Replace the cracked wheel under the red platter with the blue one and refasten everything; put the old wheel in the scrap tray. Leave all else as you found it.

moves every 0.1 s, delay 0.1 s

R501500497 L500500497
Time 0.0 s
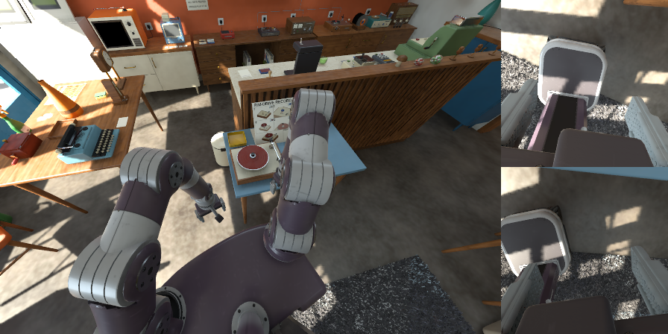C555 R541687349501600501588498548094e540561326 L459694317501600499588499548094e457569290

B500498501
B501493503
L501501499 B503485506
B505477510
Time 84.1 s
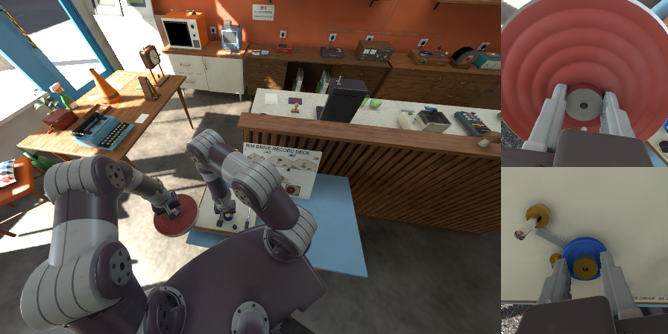C554 R472713327500600500599500516034e474585326 L415689321500600500587500549038e426569292

R501499499500439500500
R501499499500439500500
R501499499500439500500
R501499499500439500500
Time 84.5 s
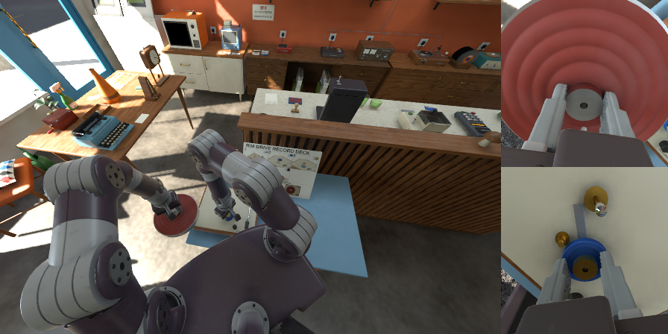C554 R472713327500600500550500587034e474585326 L415689321500600500587500549038e426569291

R500499499500439500500
R500499499500440500500
R501499499500439500500
R501499499500439500500
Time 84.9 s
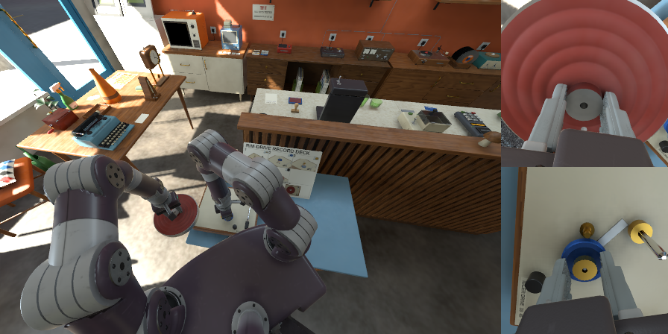C554 R472712327500600500463500593034e474585325 L415689321500600500587500549038e426569291

R501499499500439501500
R501499499500439501500
R501499500500440500500
R500499499500447500500
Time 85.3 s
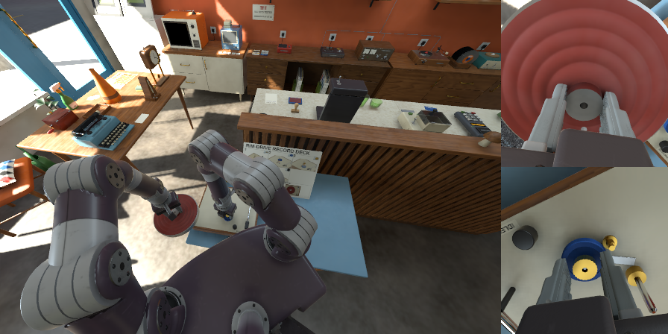C554 R472712327500600500404500529034e475585325 L415689321500600500587500549038e426569291

R500499499500456500500
R501499499500474500500
R501499500501491500482
hold
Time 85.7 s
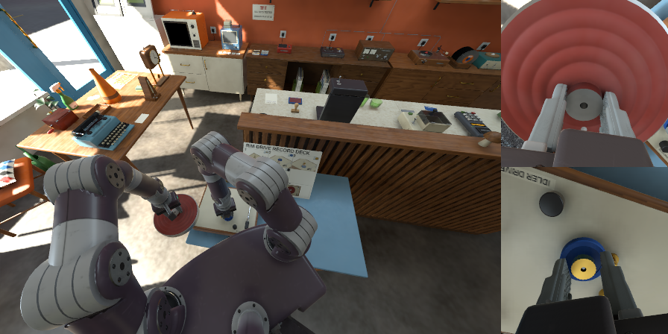C554 R472712327500600499405500467034e477585323 L415689321500600500587500549038e426569292

hold
hold
R500499500500503500500
R500499500501517500500
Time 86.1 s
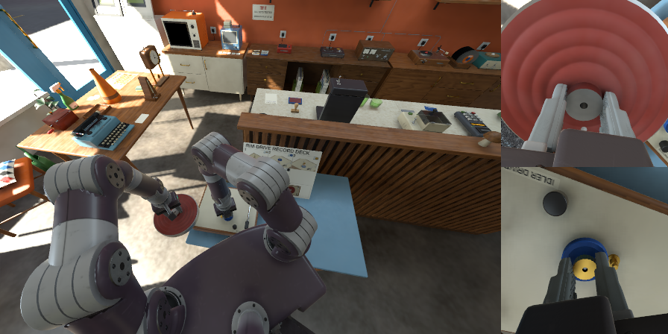C554 R472712327500600500406500467024e477586323 L415689321500600500587500549038e426569292

R500499500501535501500
R500499500501549500500
R500499500500557500500
R500499500500561501500
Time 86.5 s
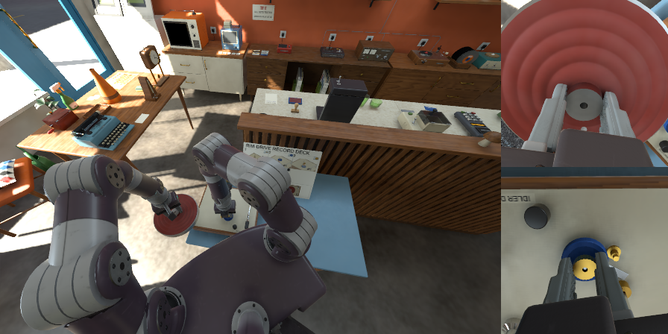C554 R472712328500600500401500510024e478586322 L415689321500600500587500549038e426569292

R500499500501562500500
R500499500501562500500e494500503
R500499499501561500500e499500501
R501499499500561500500e501500500
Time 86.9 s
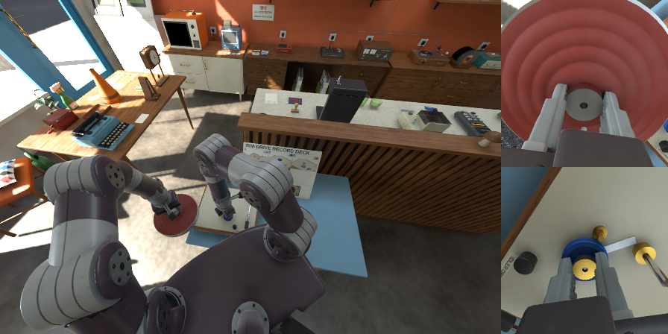C554 R472712327500600500446500584024e479585321 L415689321500600500587500549038e426569292

R501499499500561500500e501501500
R501499499501561500500e500500500
R501500499501561500500e500500501
R501500499500561500500e500500501
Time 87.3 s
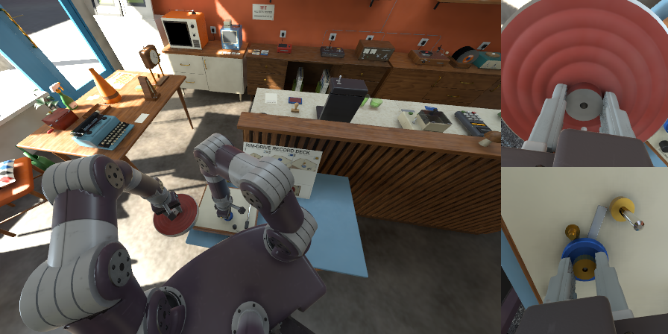C554 R472712327500600500532500595024e479585321 L415688321500600500587500549038e426568291

R501500499500560500500e499500501
R501500499500560500500e499500501
R500500499500560500500e499500501
R500500499500560500500e499501500
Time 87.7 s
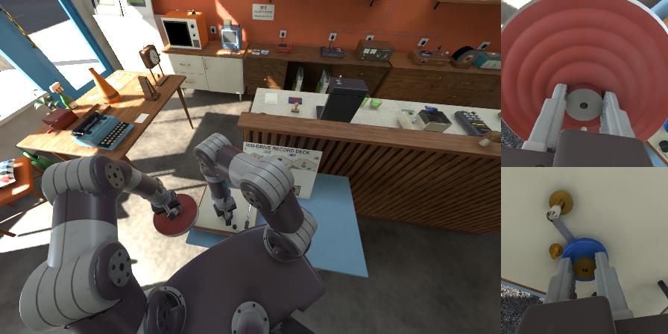C554 R472712328500600500594500534024e479585321 L415688321500600500587500549038e426568291

R500500498500560500500e499501500
R500500498501561500500e499500500
R500500498500561500500e499500500
R500500499500560500500e499501501
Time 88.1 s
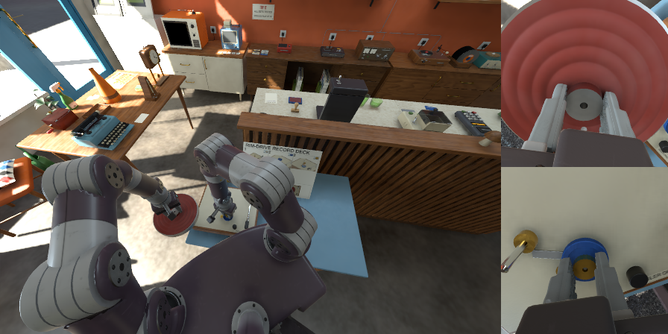C554 R472711327500600500585500447024e479585321 L415688321500600500587500549038e426568291

R500500499500558500500e499501501
R500500499500553500500e499501501
R500500499500543500500e500501500
R500500499500525500500e500501500
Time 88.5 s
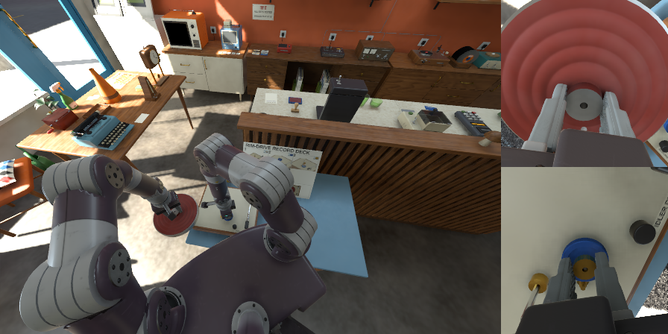C554 R472712328500600500516500401024e479585322 L415688321500600500587500549038e426568291

R500500499500509500500e479499516
Re479499517
Re479499517
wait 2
R500500499500500500510
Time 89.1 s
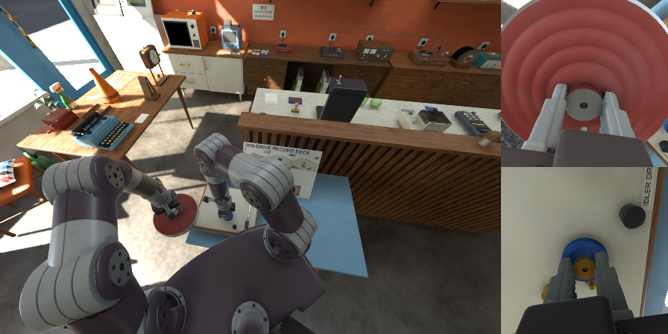C554 R472712327500600500494500400024e479585321 L415688321500600500587500549038e426568291

R500500499500500500509
hold
R500499499
R500499499501496501500
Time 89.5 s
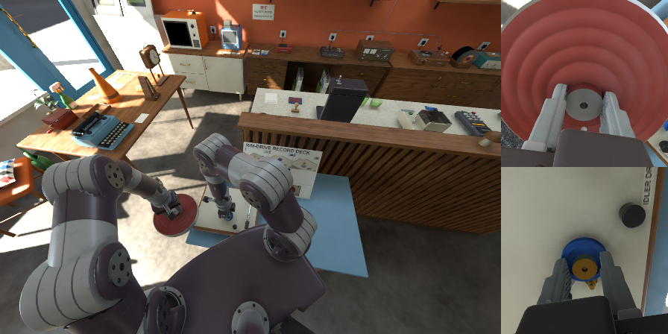C554 R472712327501600500493500400033e479585322 L415688321500600500587500549038e426568291

R501499499500482501500
R502499499500465500500
R501499499500451500500
R501499499500443500500
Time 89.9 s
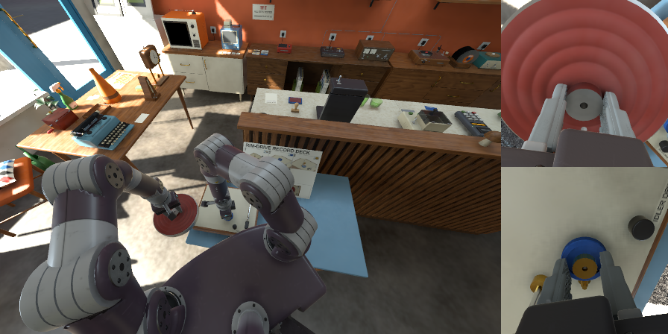C554 R472712327500600500528500404033e479585321 L415688321500600500587500549038e426568291

R501499499500440500500
R501500499500440500500
R501500499500440500500
R501499499500439500500
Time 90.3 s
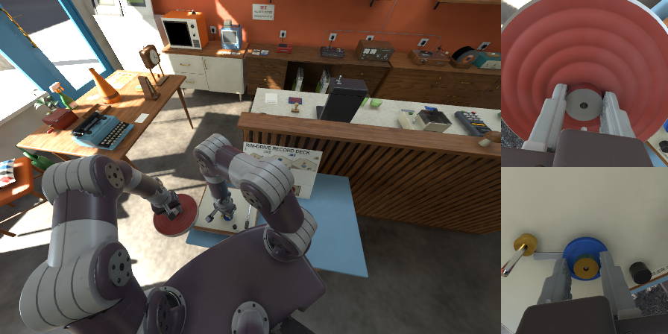C554 R472712327500600500592500461033e479585321 L415688321500600500587500549038e426568291

R501499499500440500500
R501499499499440500500
R501500499499440500500
R502500499500440500500
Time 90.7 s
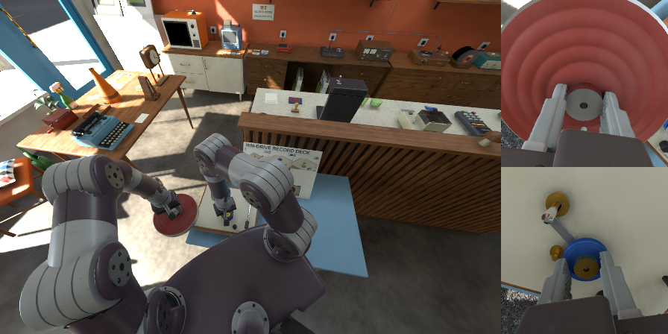C554 R472712327500600500588500548033e479585321 L415688321500600500587500549038e426568291

R501499499500439501500
R501499499500439500500
R501499499500440500500
R501500499500440500500
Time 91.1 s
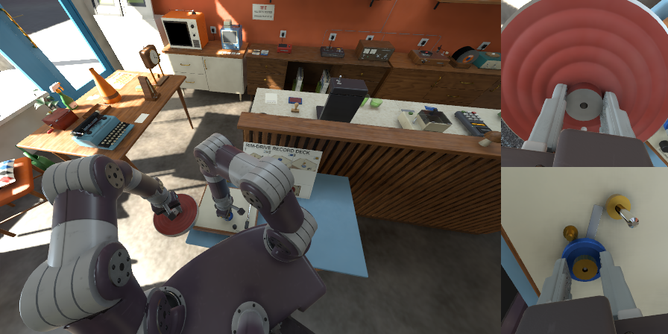C554 R472712328500600500517500598033e479585321 L415688321500600500587500549038e426568291

R501500499500440501500
R502499498500440500500
R501499499500440500500
R501500499500440500500
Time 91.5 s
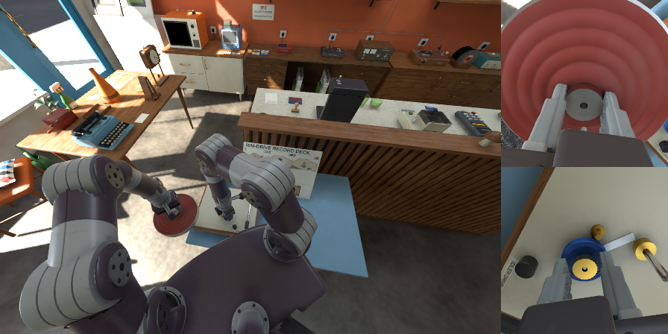C554 R472712327500600500434500575033e479585321 L415688321500600500587500549038e426568291

R501500499500440501500
R501499499500441501500
R501499499500447500500
R501499499500456500500
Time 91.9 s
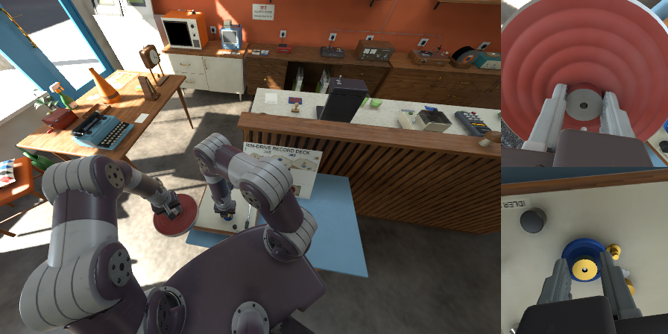C554 R472712327500600500400500497033e479585322 L415688321500600500587500549038e426568291

R501499499500475500500
R501499499500492500483
hold
hold
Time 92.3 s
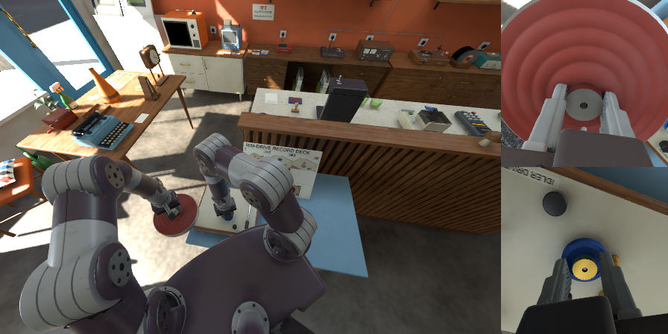C554 R472712327501600500406500466024e479585321 L415688321500600500587500549038e426568291

hold
R500499499500503500500
R500499499500517500493
R500499499501534500500
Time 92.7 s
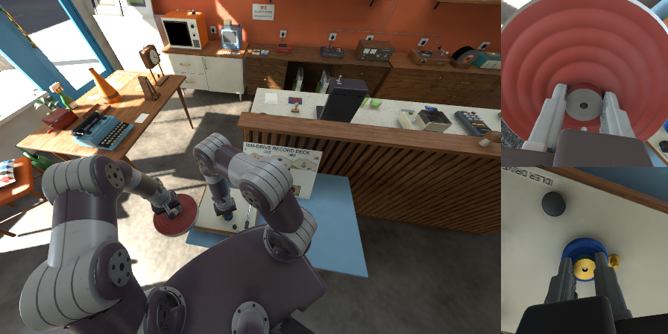C554 R472712327500600499404500471023e478585322 L415688321500600500587500549038e426568291

R501500499501549500500
R501500499501557500500
R501500499500560500500
R501500499500561500500
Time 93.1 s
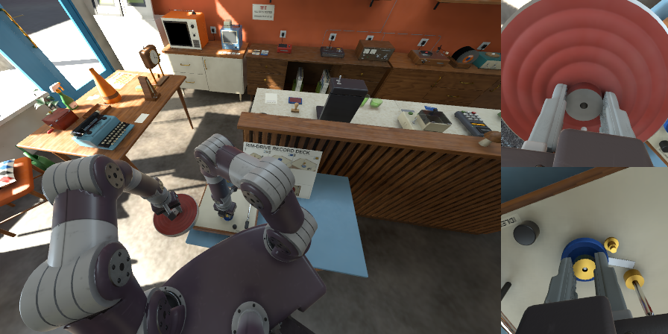C554 R472712327500600500409500542023e479585321 L415688321500600500587500549038e426568291

R500500499500561500500
R501500499500561500500
R501500499500560500500
R501500499500560500500
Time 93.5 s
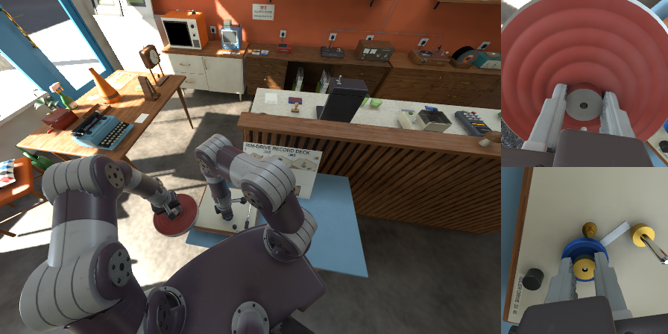C554 R472712327500600500477500597023e479585321 L415688321500600500587500549038e426568291

R501500499500560499500
R501500499500560499500e496500502
R501500499500560500500e498500501
R501500499501560500500e499500500
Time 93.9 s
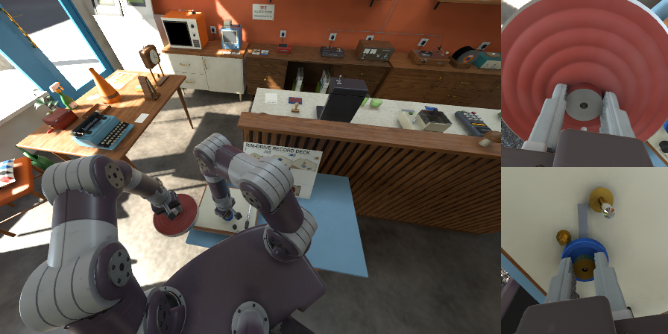C554 R472712327500600500562500579023e479585321 L415688321500600500587500549038e426568291

R501500499501561500500e499500501
R501500499501561500500e498500501
R501500499500561500500e496500503
R501500499500560500500
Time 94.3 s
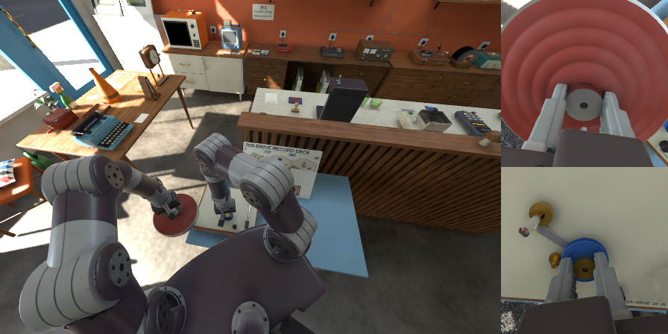C554 R472712328500600500600500501023e479585321 L415688321500600500587500549038e426568291

R500500499500560500500
R500500499501560500500
R500500499501561500500
R500500499500559500500
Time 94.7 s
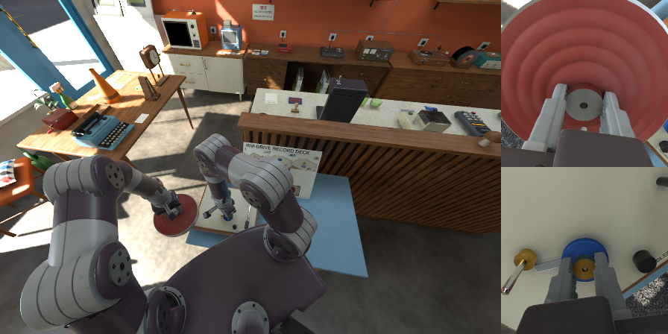C554 R472712327501600500563500422023e478586321 L415689321500600500587500549038e426569291

R500500499500553500500
R500500499501543500500
R500500499501525500500
R500500499500509500500
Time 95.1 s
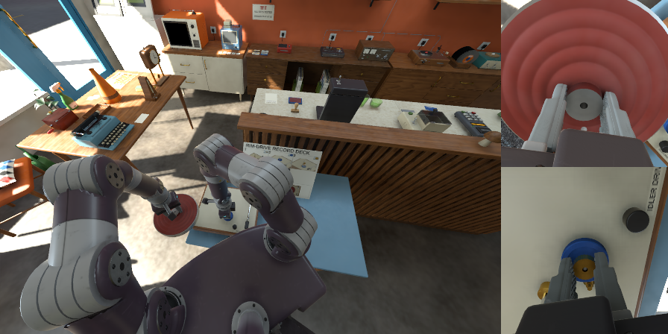C554 R472712327501600500497500400023e479586322 L415689321500600500587500549038e426569291

hold
hold
R500500499500499501511
hold
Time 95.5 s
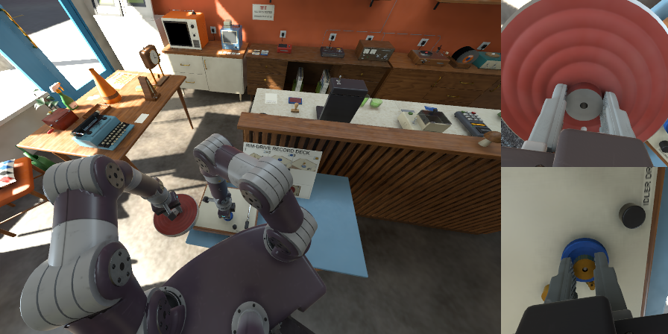C554 R472712327501600500493500400023e478586322 L415689321500600500587500549038e426569291

hold
hold
R501499499500496500500
R501499499500482500500
R501499499500465500500
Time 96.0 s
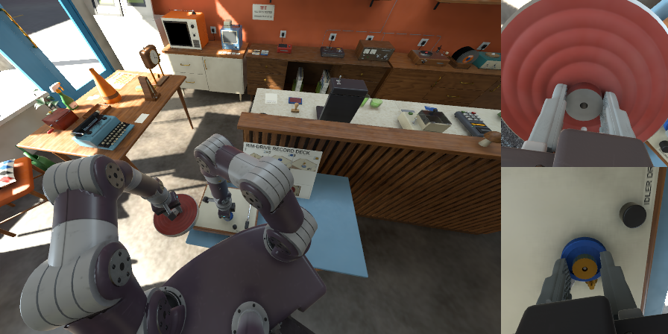C554 R472713327500600500495500400034e479586321 L415689321500600500587500549038e426569291

R501499499500451500500
R501499499500443500500
R501499499500440500500
R501499499500440501500
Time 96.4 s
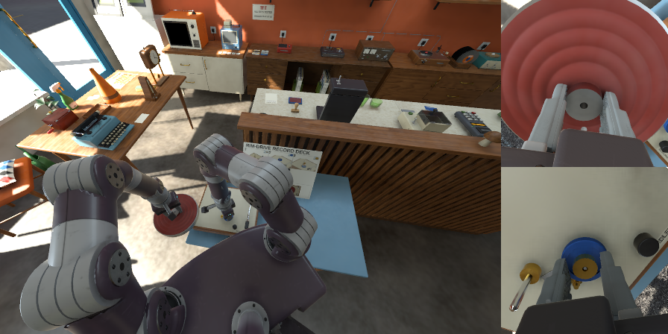C554 R472712327501600500557500418034e479586321 L415689321500600500587500549038e426569291

R501500499500439501500
R502500499500439500500
R501499499500440500500
R501499499500441500500
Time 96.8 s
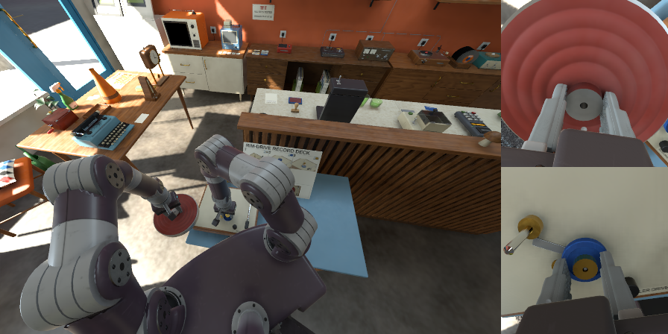C554 R472713327500600500600500494034e479586321 L415689321500600500587500549038e426569291

R501499499500440500500
R501499499500439500500
R501500499500439500500
R501500499500440500500
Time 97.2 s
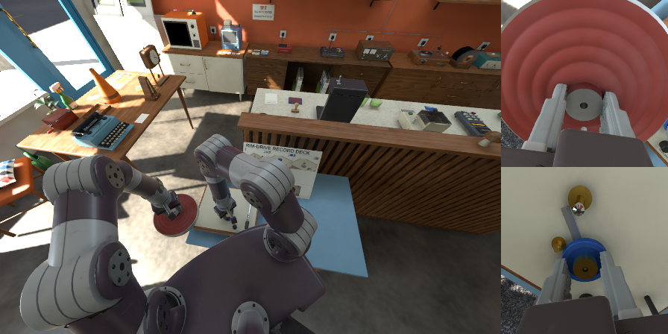C554 R472712327500600500567500574034e479586321 L415689321500600500587500549038e426569291

R501500499500440500500
R501499499500440500500e494499505 Le500499499
R501499499500440500500
R501499498500440500500
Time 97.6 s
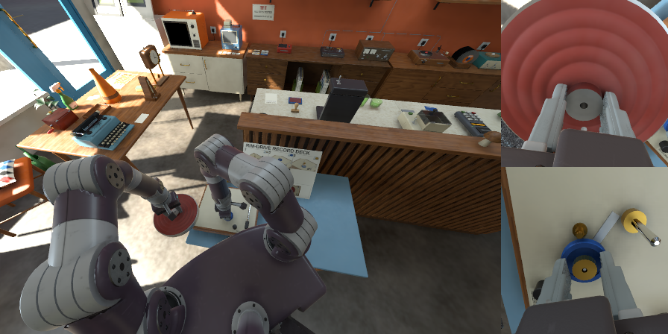C554 R472713328500600500484500599034e478586322 L415689321500600500587500549038e426569291

R501500499500440500500
R501499499500440500500
R501499499500439500500
R501499500500441500500
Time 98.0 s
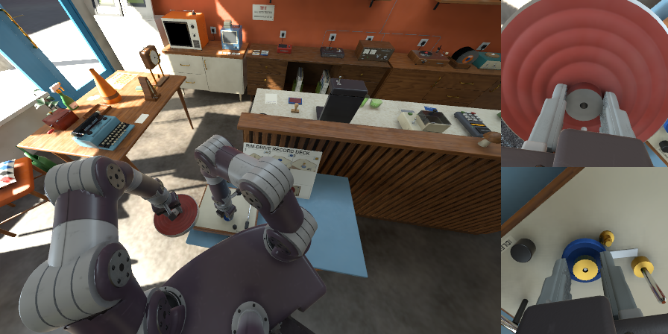C554 R472713327500600500413500549034e479587321 L415689321500600500587500549038e426569291

R500499500500447500500
R501499499500457500500
R501499499500475501500
R501499499500491501482
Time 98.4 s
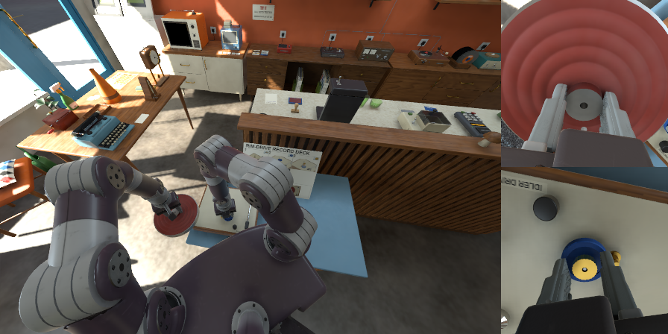C554 R472713327501600500403501474034e479587321 L415689321500600500587500549038e426569291

hold
hold
hold
R501500499500504500500
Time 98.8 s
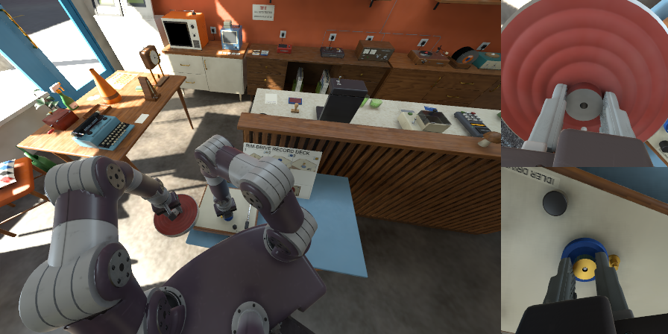C554 R472713327500600500406500466024e479586321 L415689321500600500587500549038e426569291

R501500499500518500500
R501500499500535500500
R501500499500549500500
R501500499500556500500
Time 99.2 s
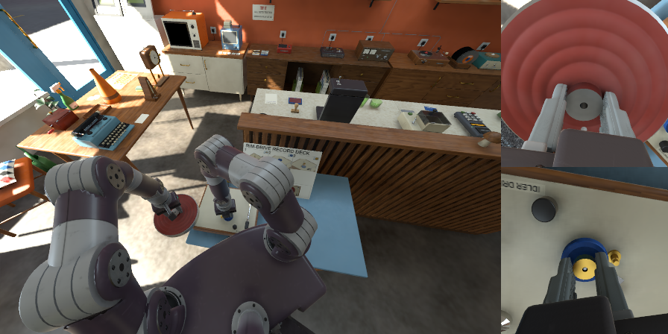C554 R472713327500600500400500492024e479586321 L415689321500600500587500549038e426569291

R501500499500560499500
R501500499500561499500
R501500499500560500500
R501500499501560500500
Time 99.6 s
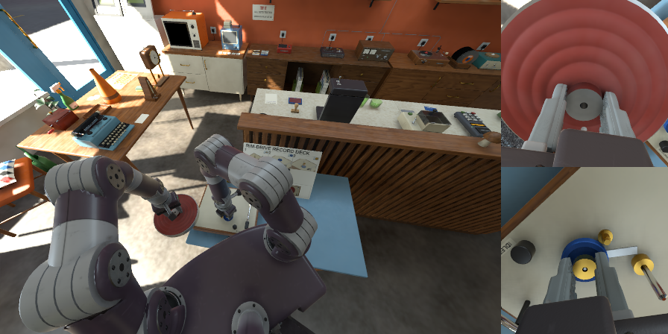C554 R472713327500600500429500570024e479586322 L415689321500600500587500549038e426569291

R501500499500560499500
R501500499500560499500
R501500499500560500500
R501500499500561500500
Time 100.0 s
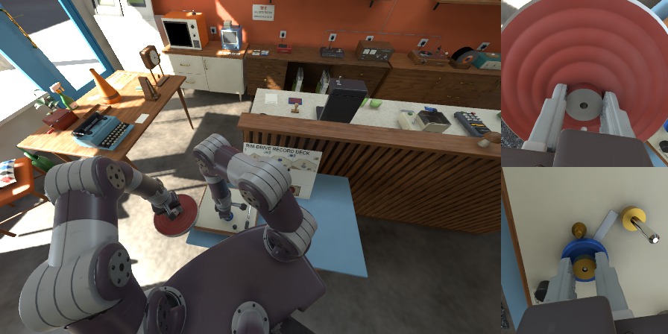C554 R472713328500600500510500599024e478586322 L415689321500600500587500549038e426569291

R501500499501560500500
R501500499501560500500e498501501
R501500499501560500500e499501501
R501500499500561500500
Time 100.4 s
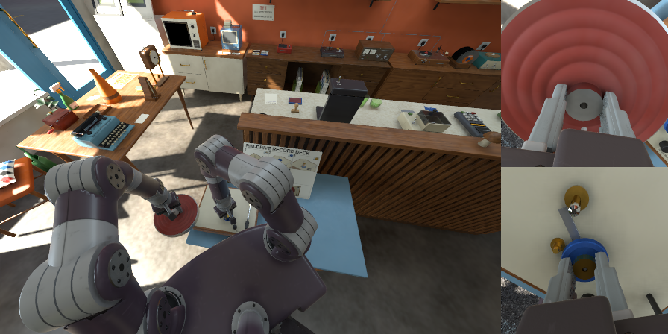C554 R472713327500600500584500554024e479586321 L415689321500600500587500549038e426569291

R501500499500561500500
R501500499500560500500
R501500499500560500500
R501500499500560500500
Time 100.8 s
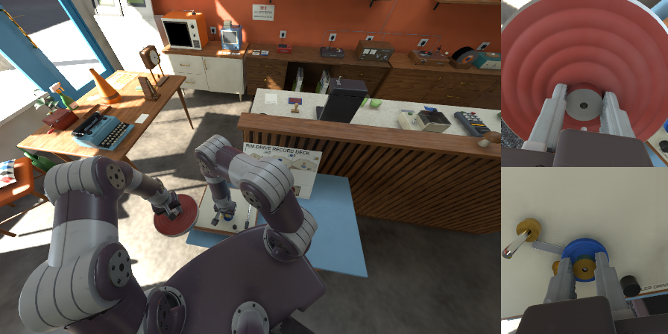C554 R472713328500600500595500468024e479587321 L415689321500600500587500549038e426569291

R501500499500560499500
R501500499500559499500
R500500499501553500500
R500500499501543500500
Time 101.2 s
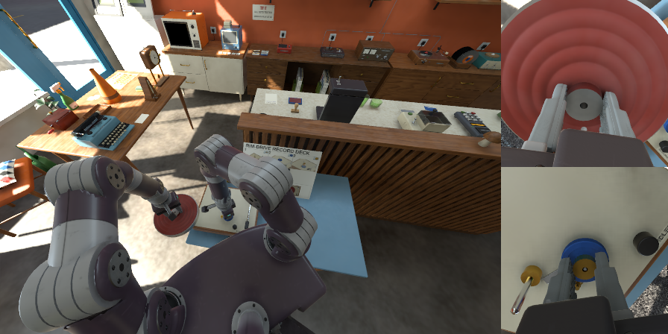C554 R472713328500600500534500406024e479586322 L415689321500600500587500549038e426569291

R500500499500525500500
R500500499500509500500
hold
hold
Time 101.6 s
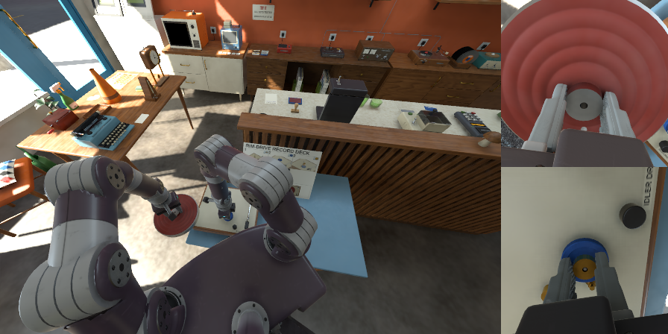C554 R472713327500600500493500400024e478587321 L415689321500600500587500549038e426569291

R500500499500499500510
R500500499500499500509
hold
R501499499
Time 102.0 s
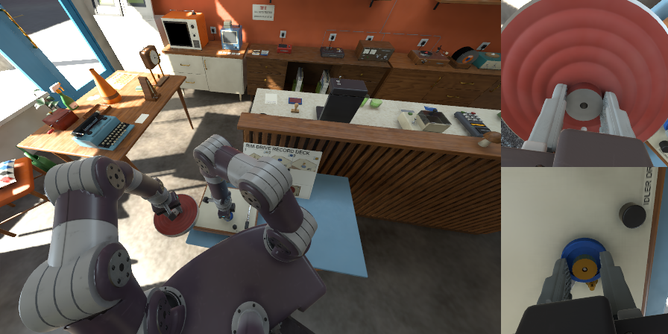C554 R472713327501600500493500400033e478587322 L415689321500600500587500549038e426569291

R501499499500490501500
R501499499500473501500
R501499499500457500500
R501499499500447500500
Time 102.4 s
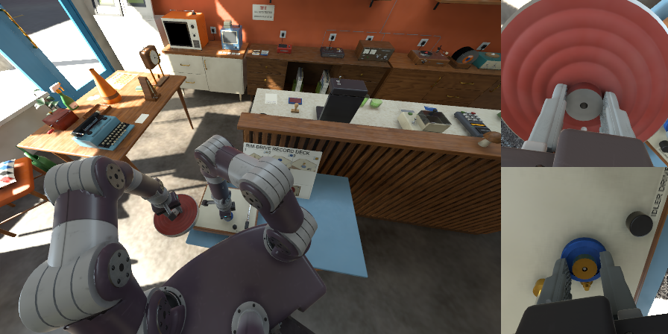C554 R472713327500600500519500402033e479587321 L415689321500600500587500549038e426569291

R501500499500441500500
R501500499500439500500
R501499499500439500500
R501499499499440501500
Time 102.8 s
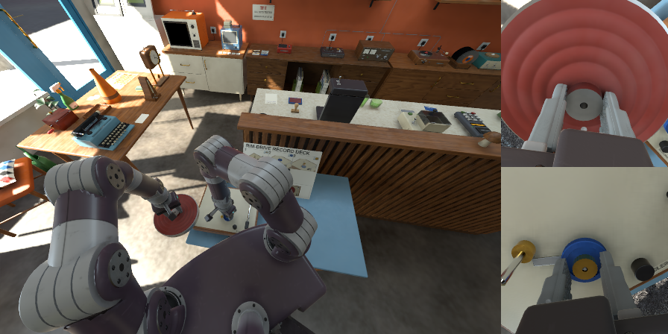C554 R472713327501600500587500451033e479587321 L415689321500600500587500549038e426569291

R501499499499440500500
R501499499500440500500
R501500499500439500500
R501500499500440500500
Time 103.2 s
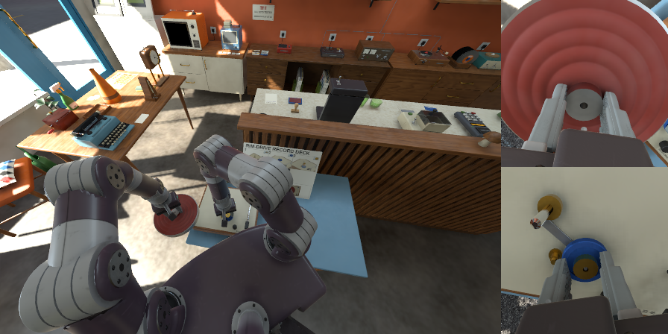C554 R472713327500600500593500537033e479587321 L415689321500600500587500549038e426569291

R502499499500440500500
R502499499500440500500
R501500499499440500500e494500506 Le500499499
R501500499499440500500e495500504
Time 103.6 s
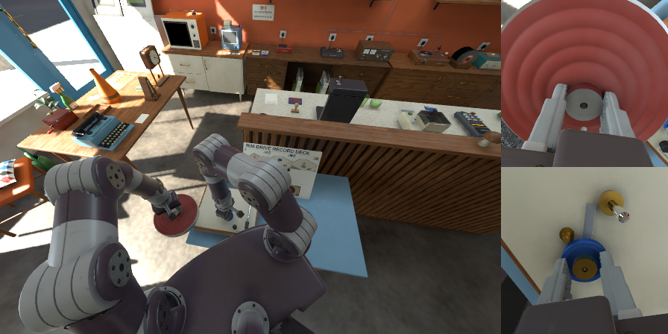C554 R472713327500600500528500596033e478586322 L415689321500600500587500549038e426569291

R501499499500440500500e498500501
R501499499500440501500e501500499
R501499499500440501500e501501498
R500499499500439500500
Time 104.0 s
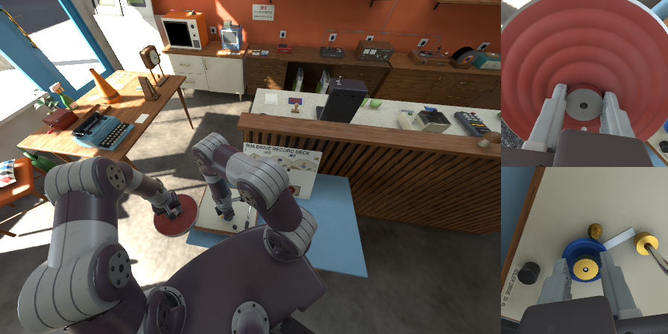C554 R472713327500600499443501582033e477586323 L415689321500600500587500549038e426569291

R500499499501439500500
R501499500500439501500
R501499500500444500500
R501500499500451500500
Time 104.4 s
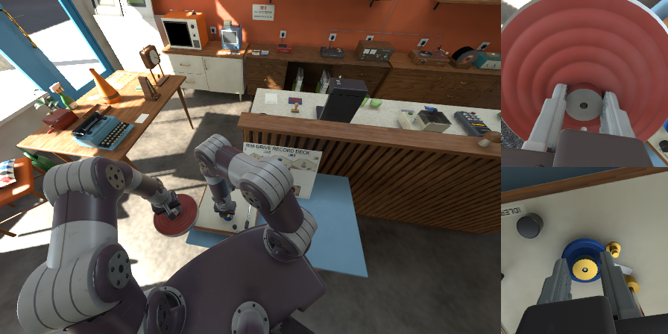C554 R472713327500600499400500507033e479586322 L415689321500600500587500549038e426569291

R500499499500465500500
R501499499500484500500
R501499499500497501483
hold
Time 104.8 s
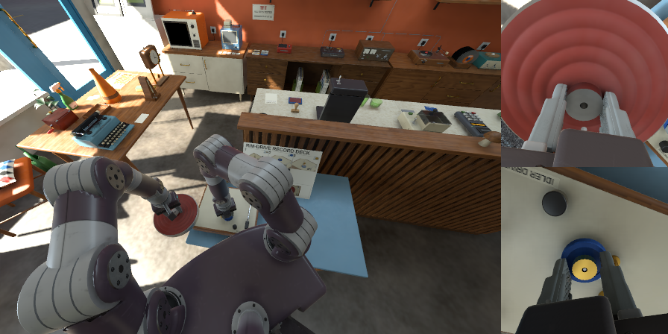C554 R472713327501600500406501466033e479586321 L415689321500600500587500549038e426569291

hold
hold
R501499499500500500493
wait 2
R501499499500516500500
